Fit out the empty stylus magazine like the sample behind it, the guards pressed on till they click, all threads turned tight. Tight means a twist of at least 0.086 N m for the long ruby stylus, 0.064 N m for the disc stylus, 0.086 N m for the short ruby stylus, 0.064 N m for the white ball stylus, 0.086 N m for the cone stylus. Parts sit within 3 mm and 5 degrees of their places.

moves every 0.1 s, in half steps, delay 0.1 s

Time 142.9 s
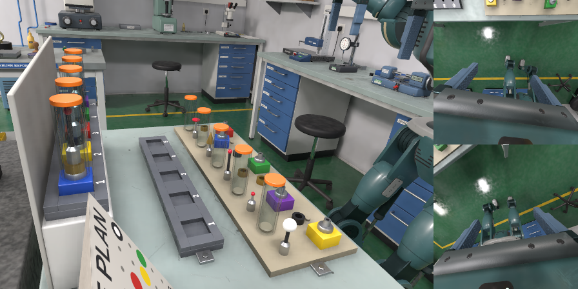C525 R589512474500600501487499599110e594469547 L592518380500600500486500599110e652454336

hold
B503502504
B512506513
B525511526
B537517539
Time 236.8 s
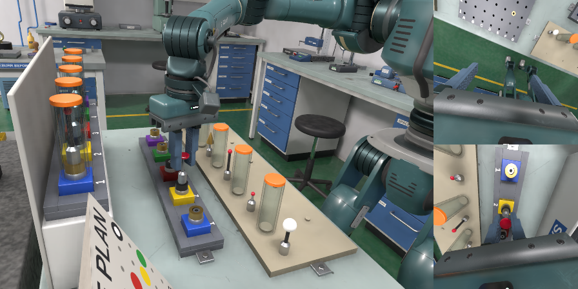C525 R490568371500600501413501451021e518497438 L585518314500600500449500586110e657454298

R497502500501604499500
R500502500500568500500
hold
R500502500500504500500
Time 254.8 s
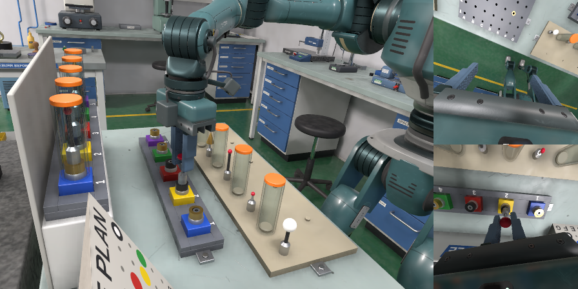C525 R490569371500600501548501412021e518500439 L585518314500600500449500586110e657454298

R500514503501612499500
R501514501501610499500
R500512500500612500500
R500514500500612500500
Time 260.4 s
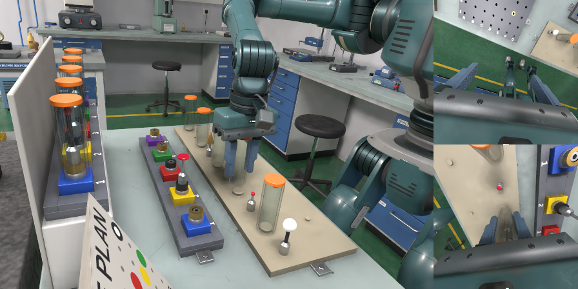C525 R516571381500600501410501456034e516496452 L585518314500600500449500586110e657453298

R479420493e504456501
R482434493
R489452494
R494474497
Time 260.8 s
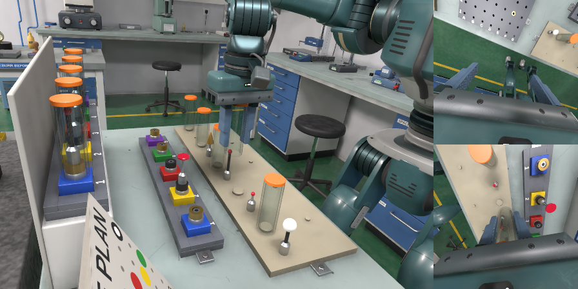C525 R513557380500600501410501456034e517488452 L585518314500600500449500586110e657454298

hold
hold
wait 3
R500502500
hold
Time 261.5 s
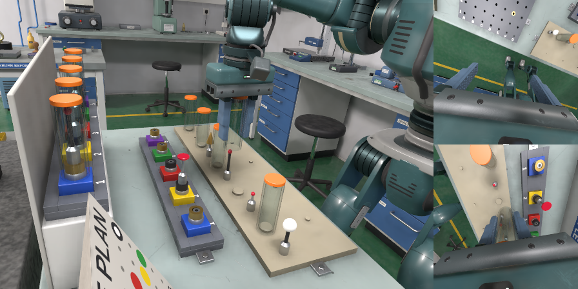C525 R513556380500600501410501456034e517488452 L585518314500600500449500586110e657454298

hold
hold
R476498493
R449498482
R427496471
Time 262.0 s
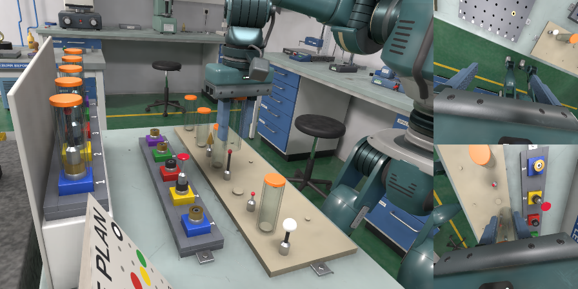C525 R509556379500600502410501456034e517489450 L585517314500600500449500586110e657454298

R414496466
R420496469
R438496477499500501500
R466496488
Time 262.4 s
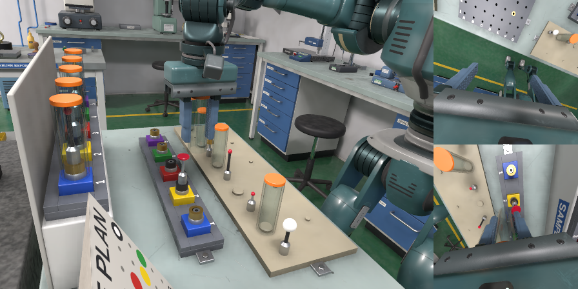C525 R493555372501600501410502456034e518492440 L585518314500600500449500586110e657454298

hold
R499500499
hold
hold
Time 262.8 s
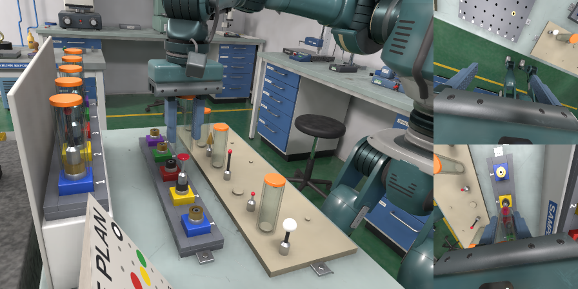C525 R490555371501600501410501456034e518492439 L585518314500600500449500586110e657454298

R500528500
R501558501
R501582501
R500586500
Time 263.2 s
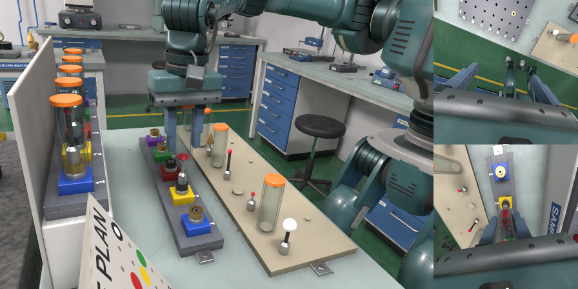C525 R490563371501600501410501456034e518497439 L585518314500600500449500586110e657454298

R500570500
R500544500
R500520500
hold
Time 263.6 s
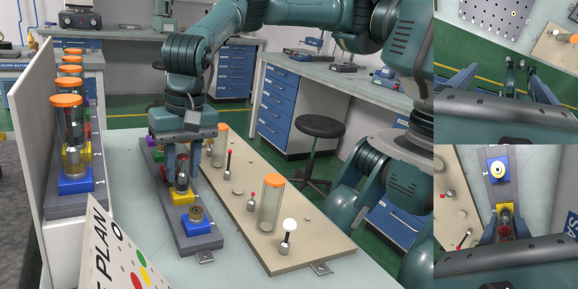C525 R490576371501600501410501456034e518503437 L585518314500600500449500586110e657454298

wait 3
R500498500
R500496500
hold
hold
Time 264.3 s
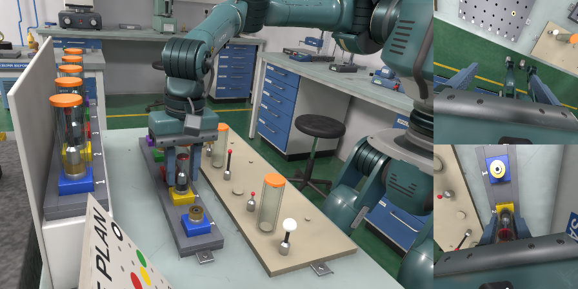C525 R490576371501600501410501456034e518502437 L585518314500600500449500586110e657454298

hold
R500510500
R500518500
R500524500
R500532500
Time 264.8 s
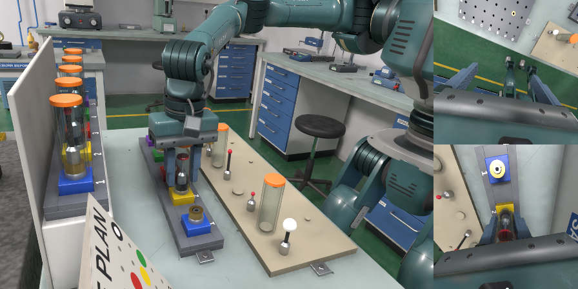C525 R490577371500600501410501456034e519503437 L585517314500600500449500586110e657454298

R501540501
R501544501
R499544501
hold
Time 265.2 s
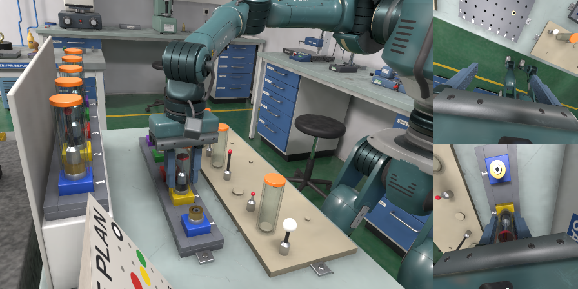C525 R490577371500600501410501456034e519504436 L585517315500600500449500586110e657454298

hold
hold
R499528501
R499512501
R500498500
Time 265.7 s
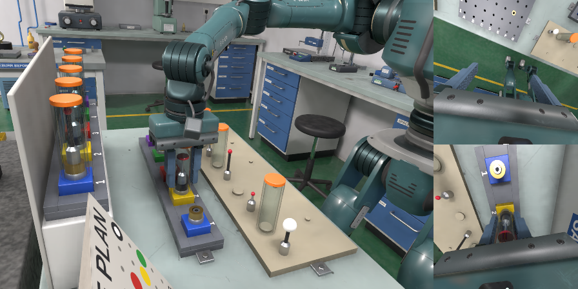C525 R490577371501600501410501456034e519504437 L585518314500600500449500586110e657454298

R500486500
R500484500
hold
hold
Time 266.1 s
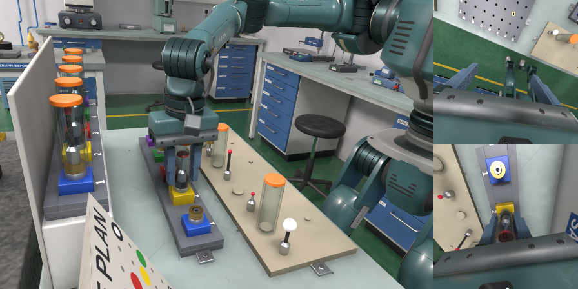C525 R490576371501600501410501456034e518502437 L585517314500600500449500586110e657454298

hold
R500506500
R500512500
hold
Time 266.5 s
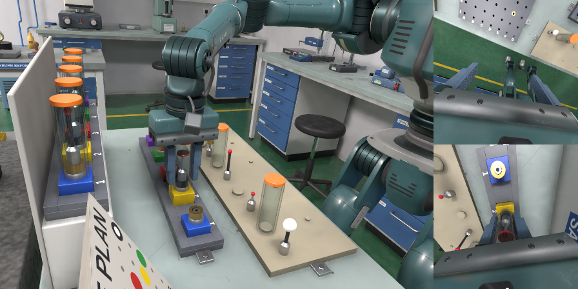C525 R490577371501600501410501456034e518503437 L585517314500600500449500586110e657454298

R500504500500500500512
hold
hold
hold
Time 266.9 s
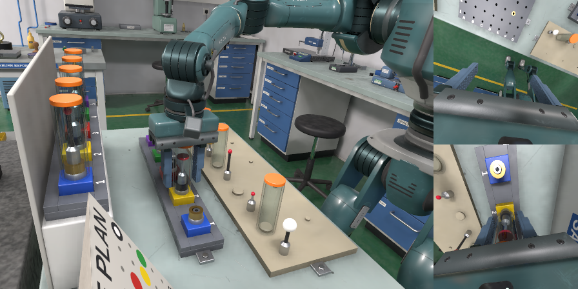C525 R490577371501600501410501456046e518503437 L585518314500600500449500586110e657454298

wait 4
R500502500
hold
hold
hold
R500474500
R500444500
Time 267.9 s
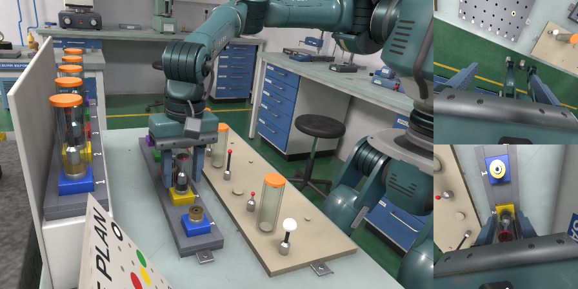C525 R490576371501600501410501456046e518503438 L585518314500600500449500586110e657454298

R500412500
R500398500
R501392499
R506402497500498500495
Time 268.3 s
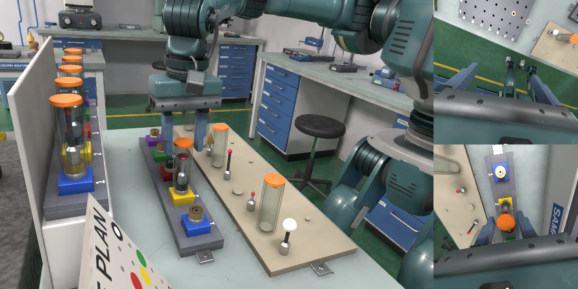C525 R490555371500600501410501456046e518492440 L585518314500600500449500586110e657454298

R521432485500488500500
R539468474501480499500e509476486
R557496461501470499500
R567512454500464500500
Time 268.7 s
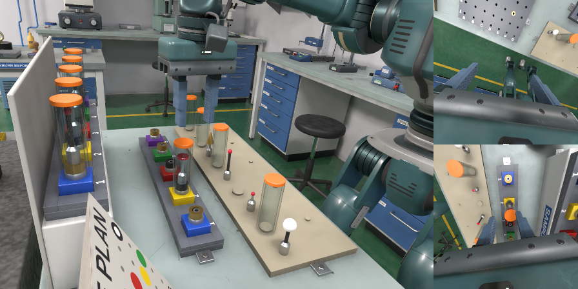C525 R498546366501600501417501444041e520487437 L585517314500600500449500586110e657453298

R573522451500462500500
R574520450500462500500
R574520450500462500500
R574522450500462500500
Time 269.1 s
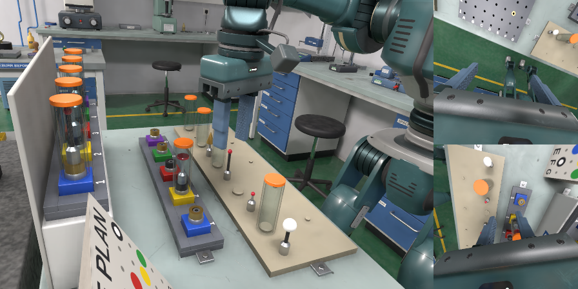C525 R513550356500600501436501423041e522489429 L585518314500600500449500586110e657453298

R573522451500462500500
R573522451500462500500
R567528457499466499500
R556540463499472499500
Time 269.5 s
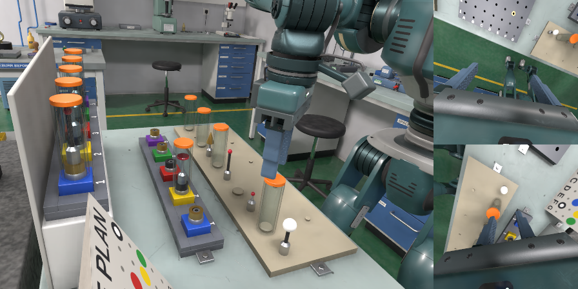C525 R529556345500600501459501409041e527492419 L585518314500600500449500586110e657453298

R533550476500482500500
R517554489500492500500
R506538497
hold
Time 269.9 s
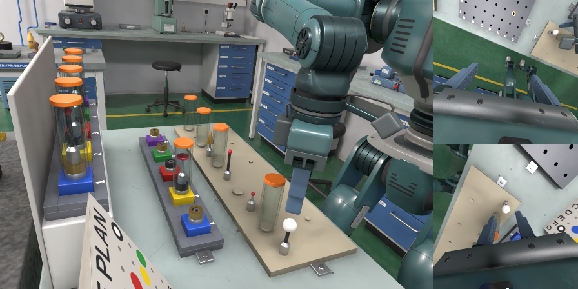C525 R533565342500600502467502405041e529497415 L585518314500600500449500586110e657453298

hold
hold
hold
R500528500
R500556500
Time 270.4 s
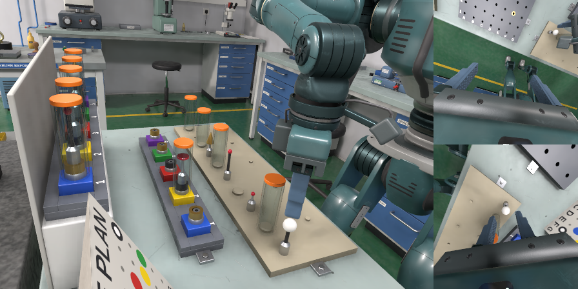C525 R533566342500600501467501406041e529498415 L585518314500600500449500586110e657453298

R500568500
R500558500500500500476
R500538500
R500516500
